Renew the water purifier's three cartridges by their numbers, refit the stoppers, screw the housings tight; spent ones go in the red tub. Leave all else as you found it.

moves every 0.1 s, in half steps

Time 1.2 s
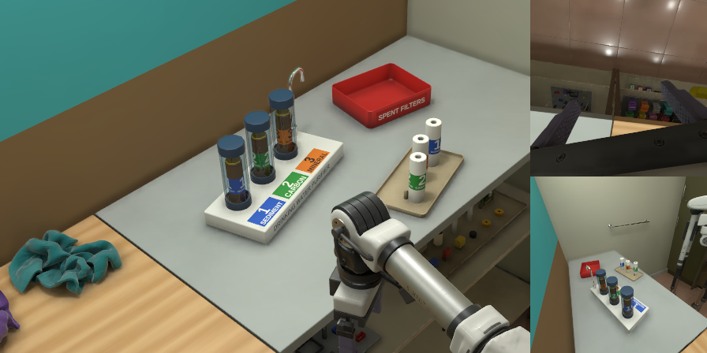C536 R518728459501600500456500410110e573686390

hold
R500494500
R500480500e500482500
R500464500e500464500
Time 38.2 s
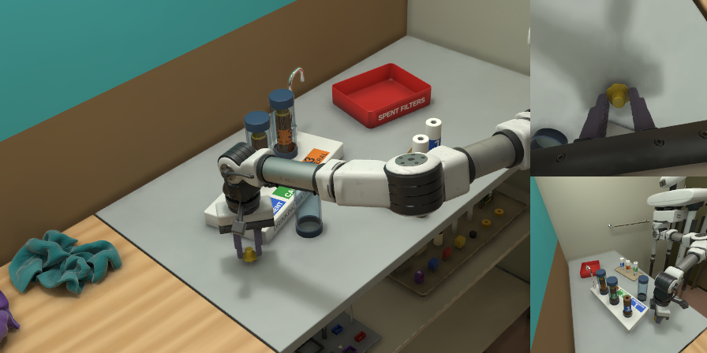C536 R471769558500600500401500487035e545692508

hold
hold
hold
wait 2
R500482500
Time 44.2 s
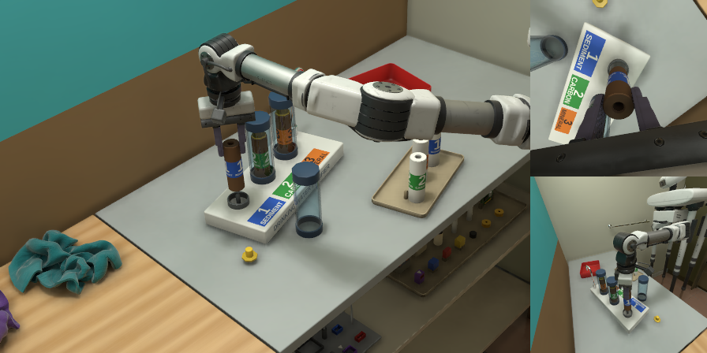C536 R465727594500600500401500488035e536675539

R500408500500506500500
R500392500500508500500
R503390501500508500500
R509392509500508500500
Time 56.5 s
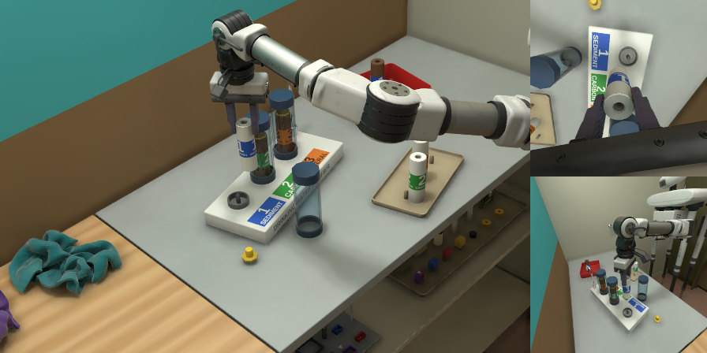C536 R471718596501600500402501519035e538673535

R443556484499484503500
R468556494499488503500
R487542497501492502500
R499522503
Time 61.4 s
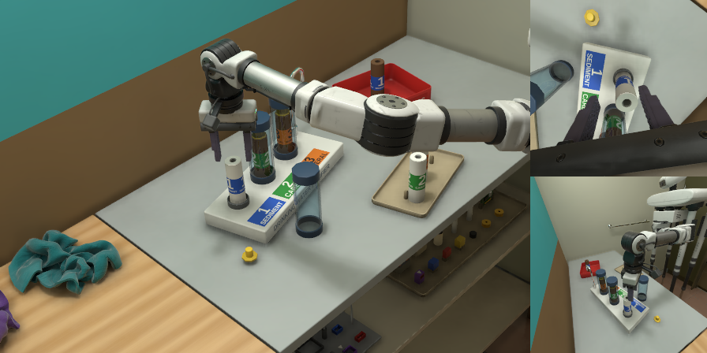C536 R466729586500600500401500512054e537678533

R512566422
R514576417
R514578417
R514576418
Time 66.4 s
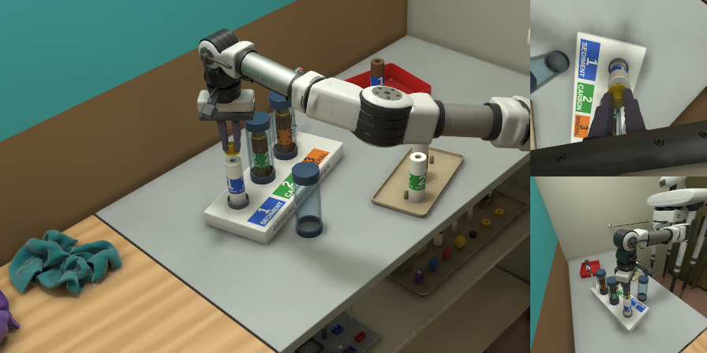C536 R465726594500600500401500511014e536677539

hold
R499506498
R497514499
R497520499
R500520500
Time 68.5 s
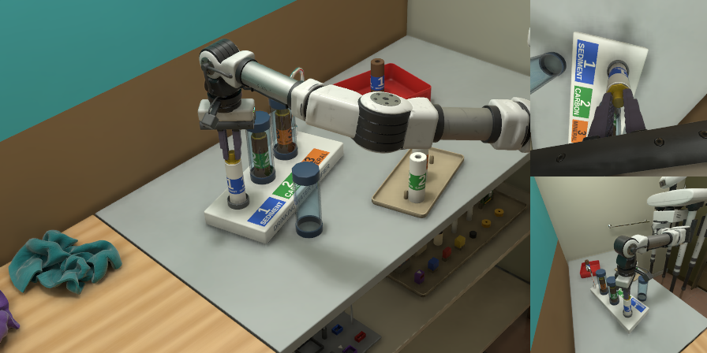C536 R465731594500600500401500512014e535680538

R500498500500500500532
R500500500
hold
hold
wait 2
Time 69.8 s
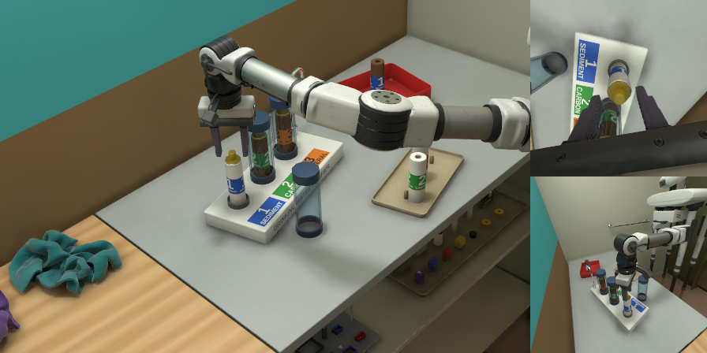C536 R465728594500600500401500512046e536678538

R541452484e516478456
R565468473e525484426
R584490466
R595506462500500500500
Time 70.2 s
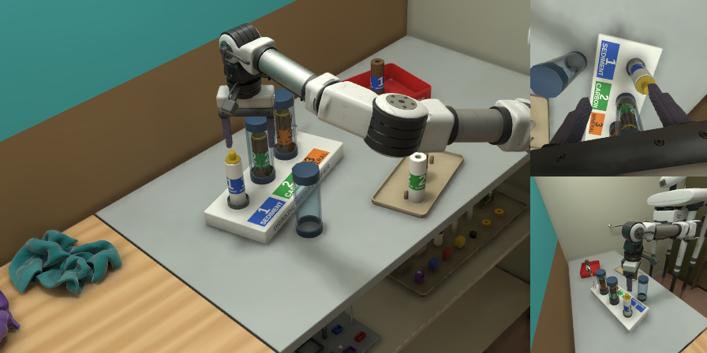C536 R478722589500600500401500511077e541674524

R600510462
R597512462
R590512465
R568510474
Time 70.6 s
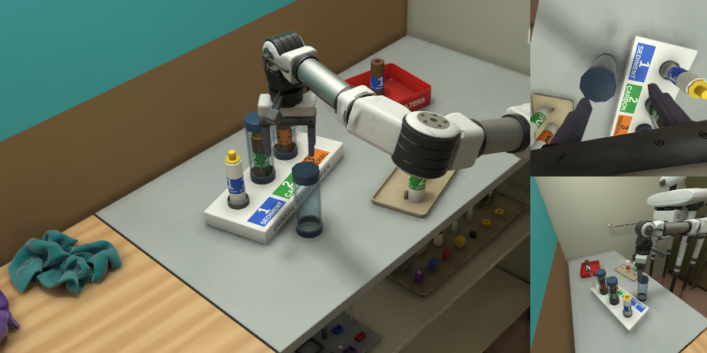C536 R498724581499600500401499511077e550672506

R544506484
R520504492
hold
hold
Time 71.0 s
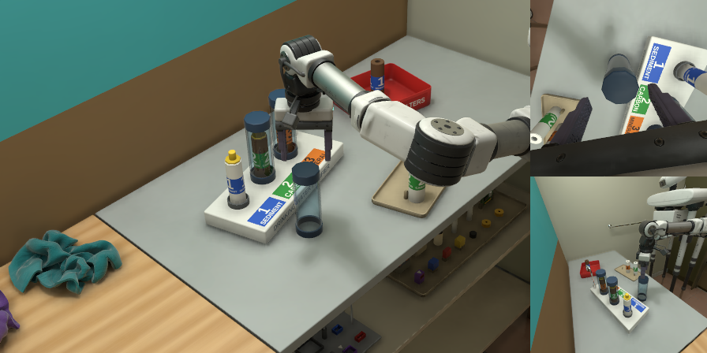C536 R504725578500600500401500511077e553672502

hold
R499512503
R498524501
R496544502
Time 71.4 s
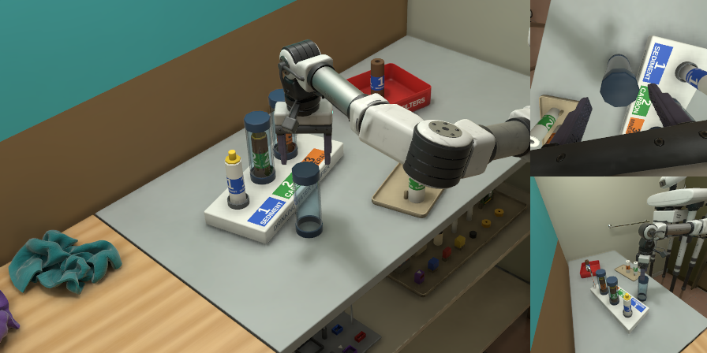C536 R503727578500600500401500512077e552673502

R496560502
R498570501
R500566500e495538494
R500550500
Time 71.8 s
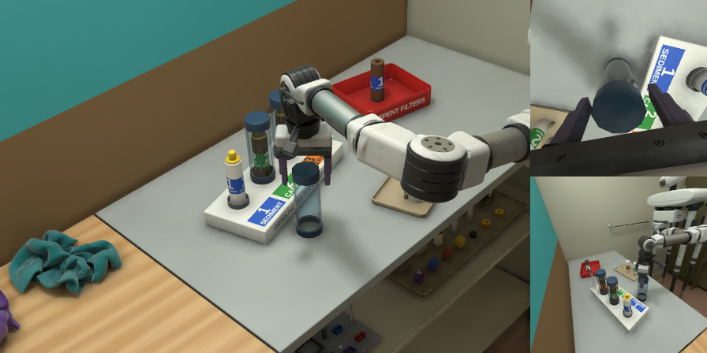C536 R503742579500600500401500512077e551680502

R500532500
R500516500
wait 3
R500500500500500500460
R500500500500500500460
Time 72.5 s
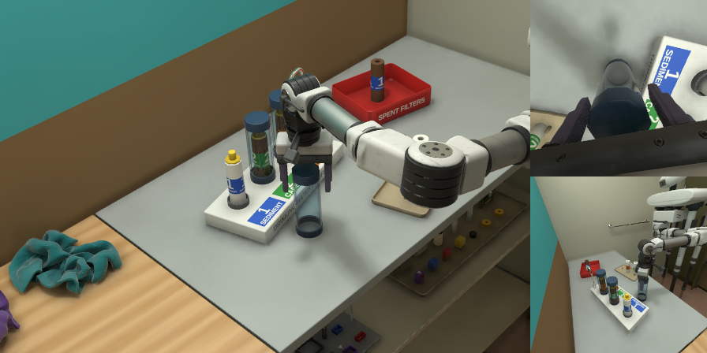C536 R503745579500600500401500512077e550682501

R500500500500500500460
hold
R500500500500500500460
R500500500500500500490
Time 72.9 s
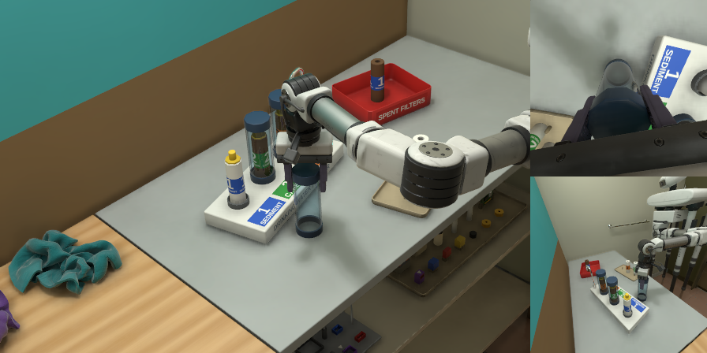C536 R503745579500600500401500512057e550682501

R500490500500498500490
R500474500500494500490
R499446498500488500500
R500414500500482500500
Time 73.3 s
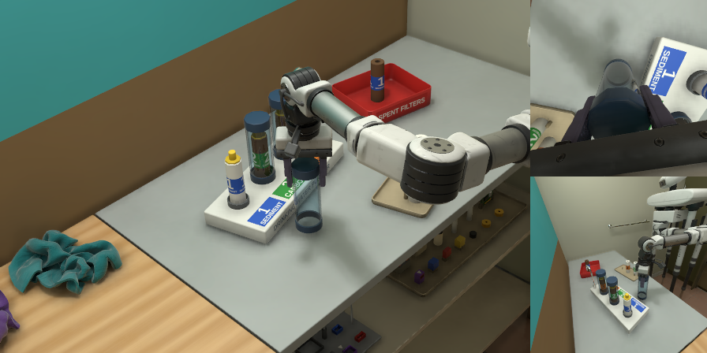C536 R503740579500600500400500507057e551679502

R502394499500476500500
R503386501500474500500
R495386503500472500500
R484388508500472500500e501450529
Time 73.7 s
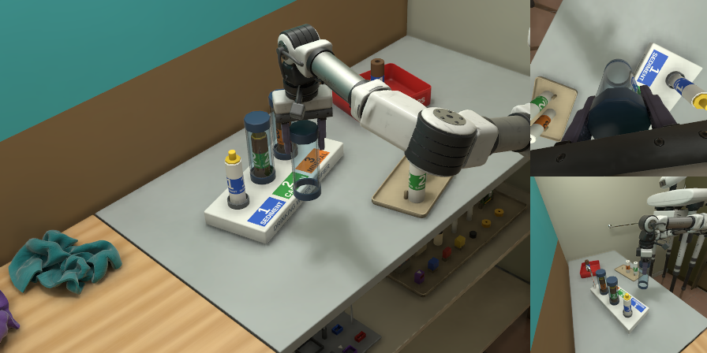C536 R503716579500600500401500488057e553667504

R461402516500470500500
R435424527502468499500
R414448535500468500500
R401470539500470500500
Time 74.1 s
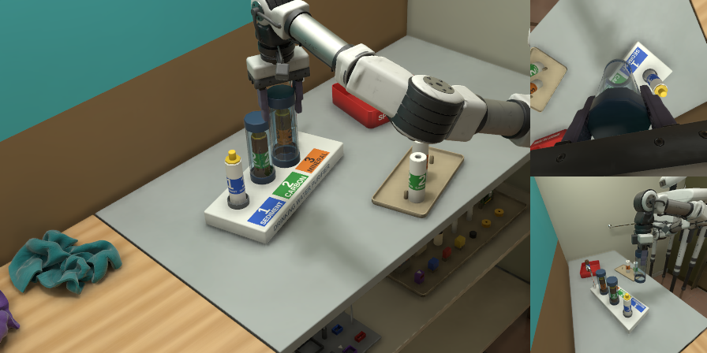C536 R490699584500600500406501466057e549660517

R395486540500474500500
R395492540501476502500
R412496534499478503500
R436498524499484503500
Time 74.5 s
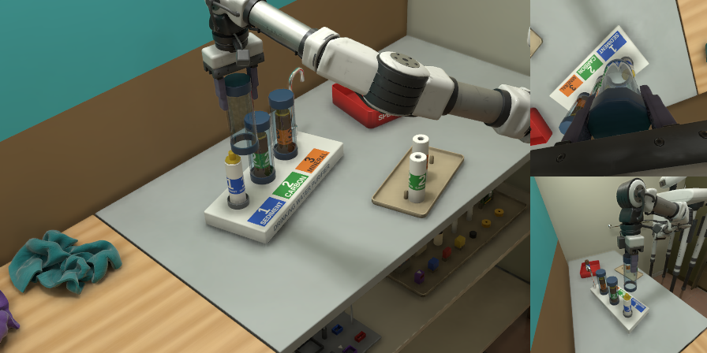C536 R470697592501600501414501449057e541662541

R462500513498490501500
hold
hold
hold
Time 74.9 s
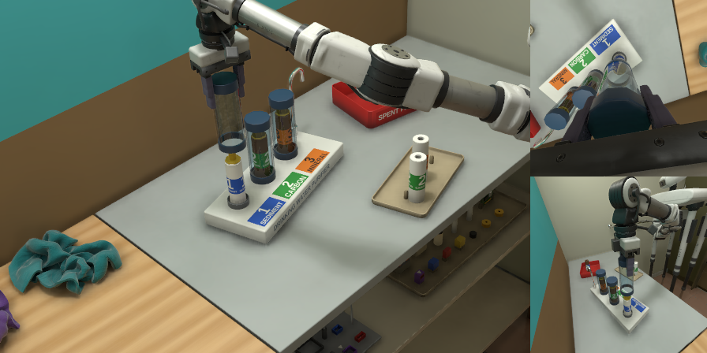C536 R465697594500600500416500446057e539663549

hold
R498516501
R498536501
R497564499
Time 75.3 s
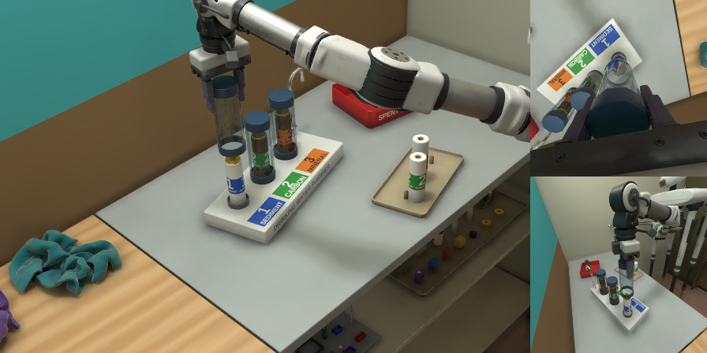C536 R465700594500600500416500446057e539664548

R497584499501500502500
R499598498
R500596500
R498584501
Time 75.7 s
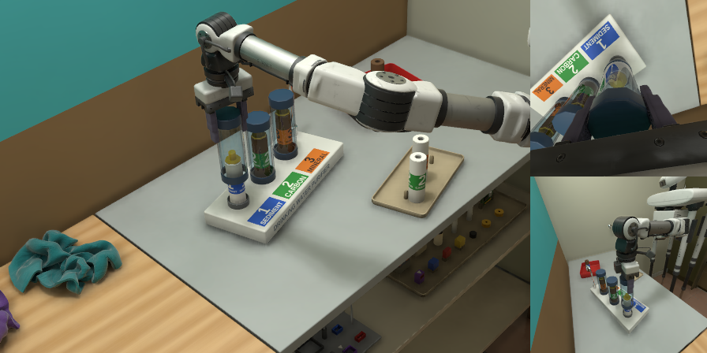C536 R465720594500600500416500446057e537672540

R498568501
R500548500
R502532499
R500522500
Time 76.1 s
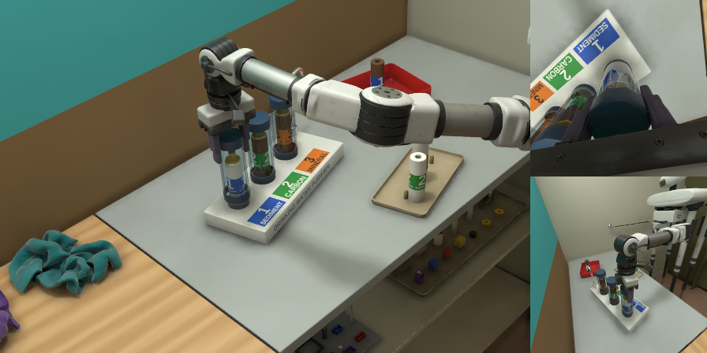C536 R465731594500600500416500446057e536677538

R500518500
R500510500
hold
hold
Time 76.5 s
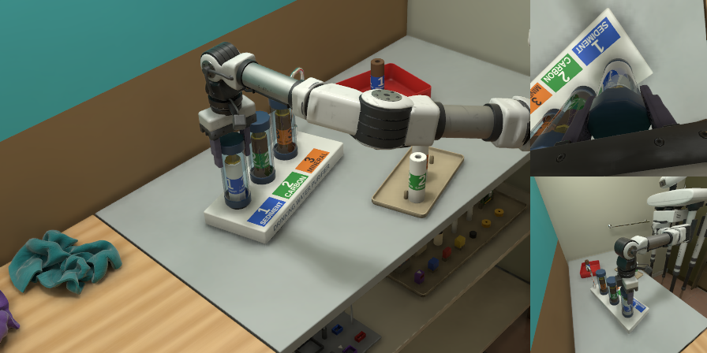C536 R465733594500600500416500446057e536678538

R497504499500544500500
R497504499500586500500
R499504498498606501500
R499504498498608501500
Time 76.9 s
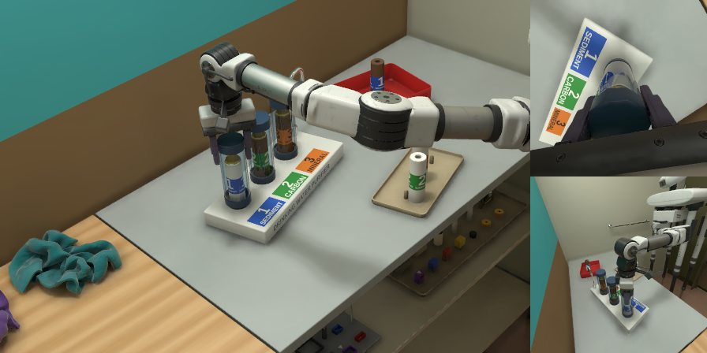C536 R465733594500600501400500492057e536679538

R497504499498608501500
R497504499499608503500
R497504499499608503500
R496504497497608504500
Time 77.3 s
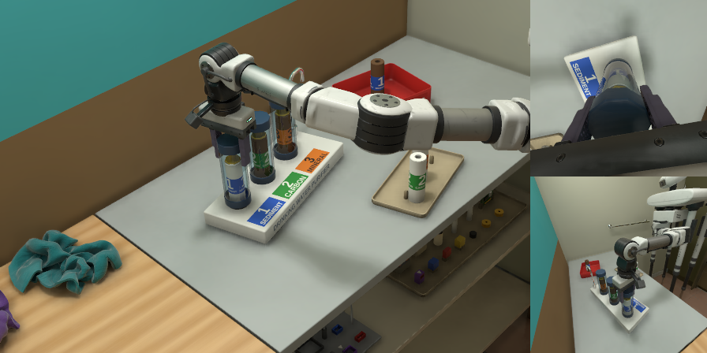C536 R465733594501600501423500564057e535681538

R496504497499608503500
R496504497500608504500
R497504499500608504500
R497504499500608504500
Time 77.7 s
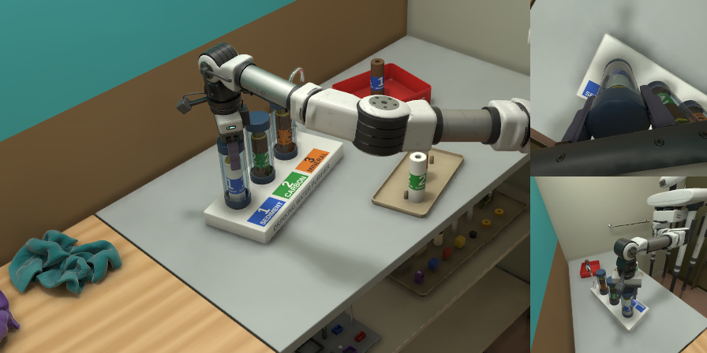C536 R465733594502600500491500600057e535682539

R497504499500608504500
R497504499500608504500
R497504499502608504500
R497504499502608504500
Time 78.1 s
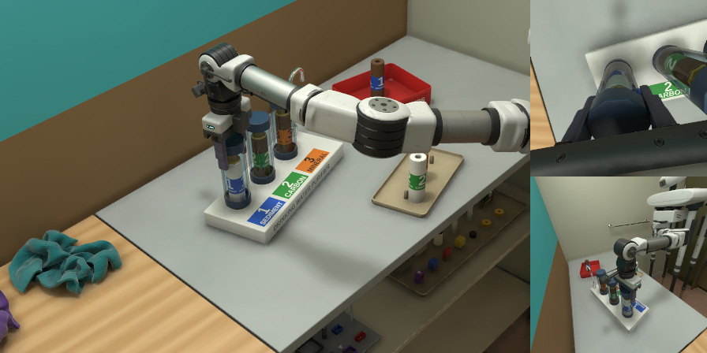C536 R465734594501600499555500583057e535683538

R497504499502608504500
R497504499502608504500
R497504499502608504500
R497504499501608502500
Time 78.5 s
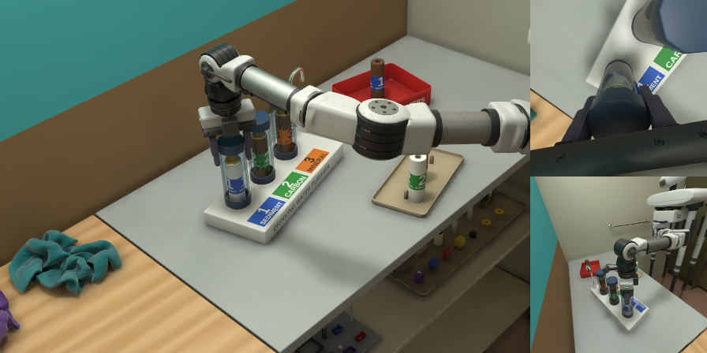C536 R465734594501600499599499511057e535683538

R497504499501608502500
R497504499502608504500
R497504499502608504500
R497504499502608504500
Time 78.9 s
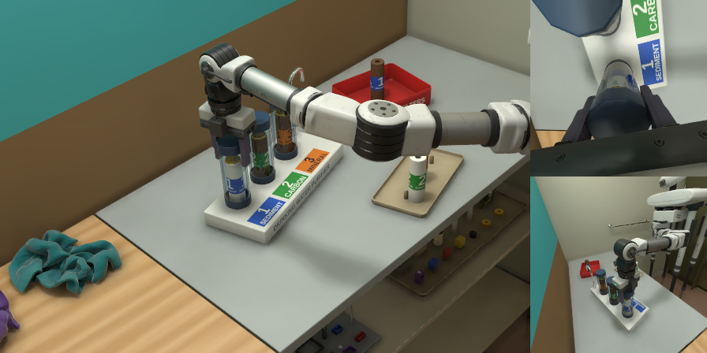C536 R465734594501600499578499438057e535684538

R497504499502608504500
R497504499502608504500
R497504499501608502500
R497504499501608502500
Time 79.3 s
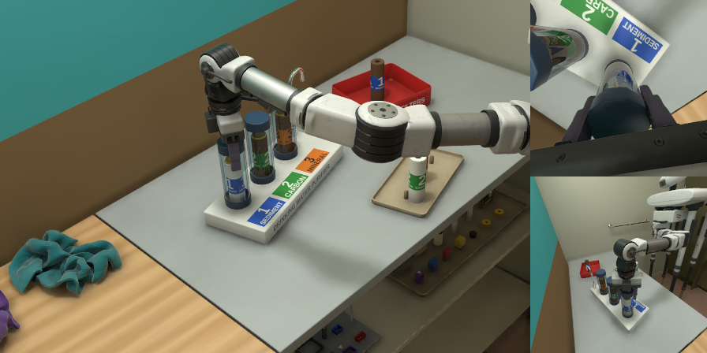C536 R465734594501600499522499402057e535685538

R497504499501608502500
R497504499501602502500
R497504499503566501500
hold
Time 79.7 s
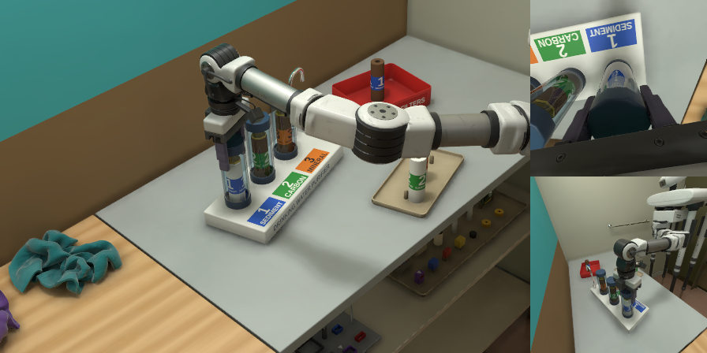C536 R465734594500600499449499414057e534685538

hold
hold
R500500500500500500500
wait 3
R499500498500500500512
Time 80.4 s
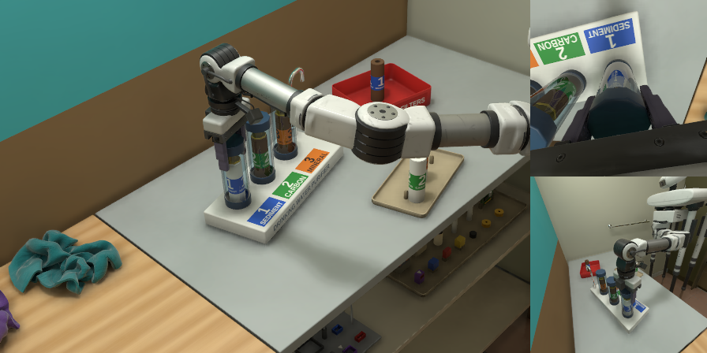C536 R465734594500600499447499415057e534685538

hold
hold
hold
hold
hold
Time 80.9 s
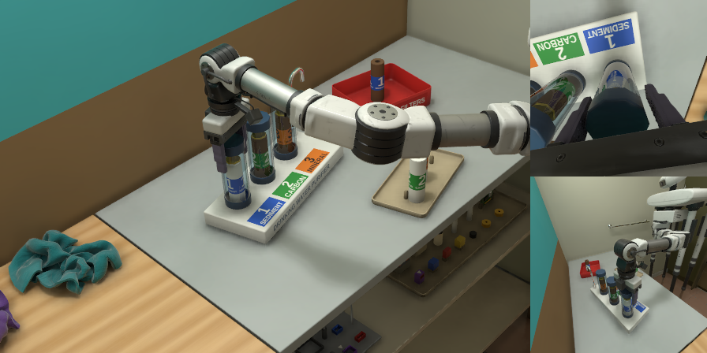C536 R465734594500600499447499415069e534685538

R499502503503484501500
R498502501503444501500
R499502498502410499500
R499502498500396500500
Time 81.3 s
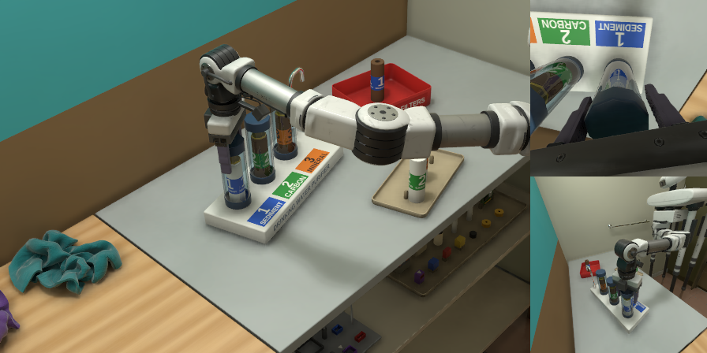C536 R465734594500600500481500402069e535685538

R500502500500394500500
R500500500500394500500
R500498500502392499500
R500498500502392499500
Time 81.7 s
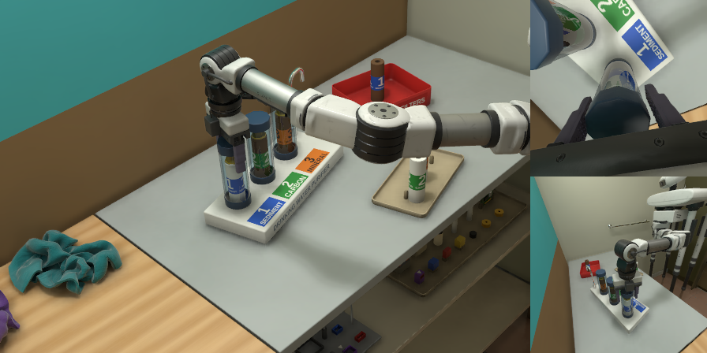C536 R464734594500600500555500417069e535684537

R500500500502394499500
R500500500500394500500
R500500500500392500500
R500500500502392499500
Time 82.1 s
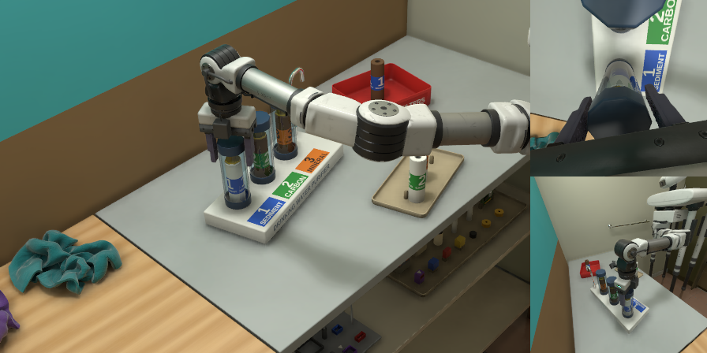C536 R465734594500600500595500470069e535683537

R500500500502394499500
R500500500502394499500
R500500500502394499500
R500500500500392500500
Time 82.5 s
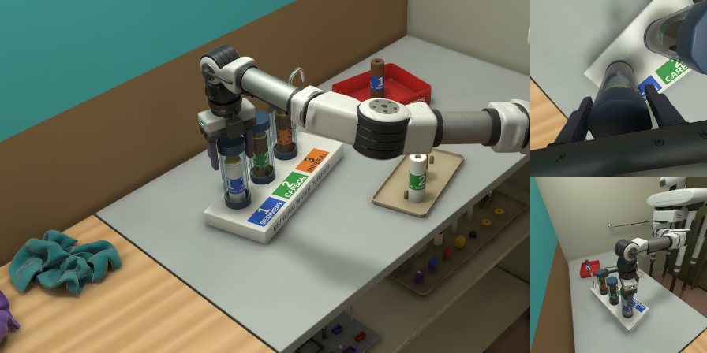C536 R465734594500600500584500554069e535682537

R500500500500392500500
R500500500502394499500
R500500500502394499500
R500500500502392499500
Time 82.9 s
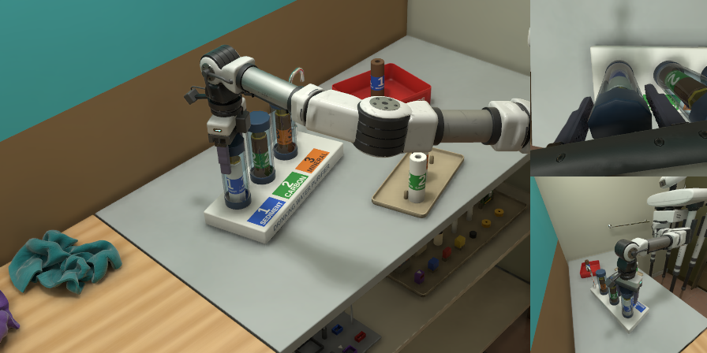C536 R465734594500600500522500598069e535681537

R500500500502392499500
R500500500501394497500
R500500500499394498500
R500500500500394500500
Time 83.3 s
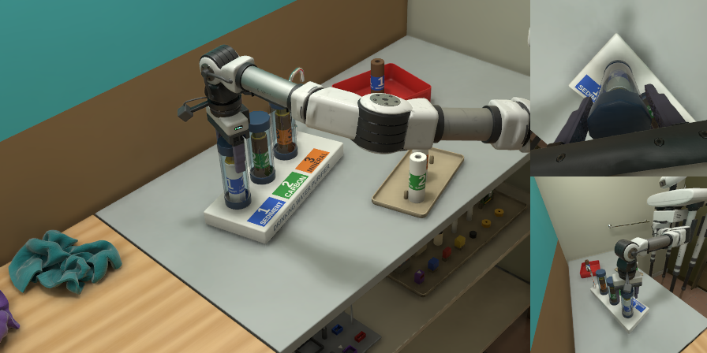C536 R464735594500600500447500585069e535680538

R500500500500392500500
R500500500502392499500
R501500502502394499500e500500500
R500500500502394499500
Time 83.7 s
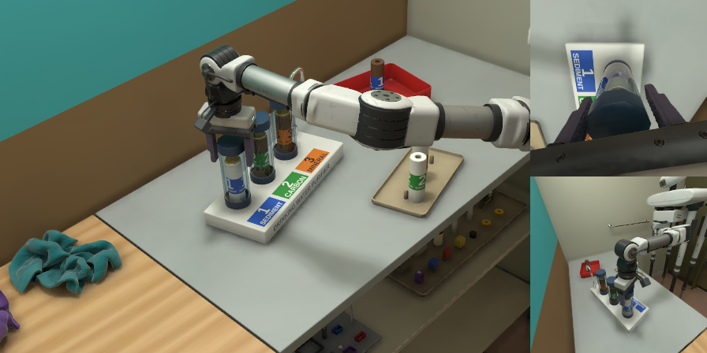C536 R465734594500600500403500523069e536678538

R500500500500392500500
R500500500500392500500
R501500502502410499500
R500500500502450499500
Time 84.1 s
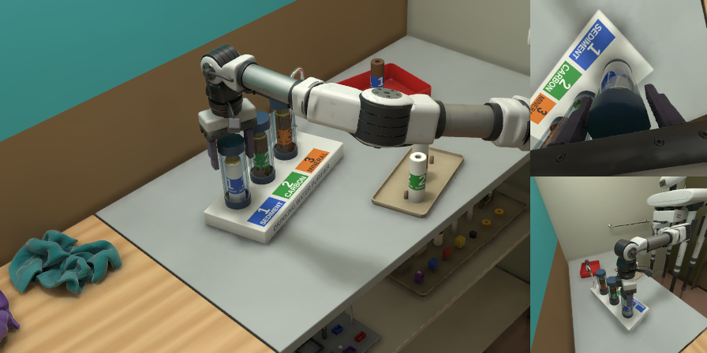C536 R465735594499600500413499451069e536677538

hold
R499500498500498500500
R500500500
hold
R500500500500500500460
R500500500500500500460
R500500500500500500460
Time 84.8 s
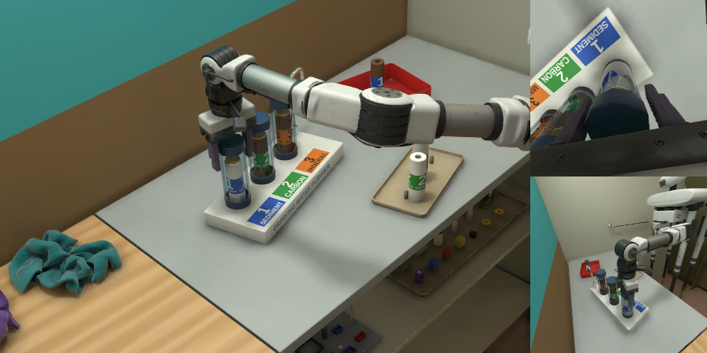C536 R465735594499600500417500445069e536677538

hold
R500500500500500500460
R497500499500500500490
R497500499500518500490
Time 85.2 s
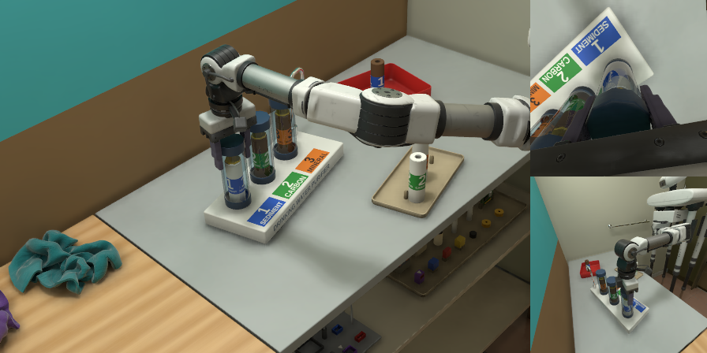C536 R465735594500600500417500445058e536677538

R497500499498558501490
R497500499498592501500
R497500499498608501500
R497500499498610501500
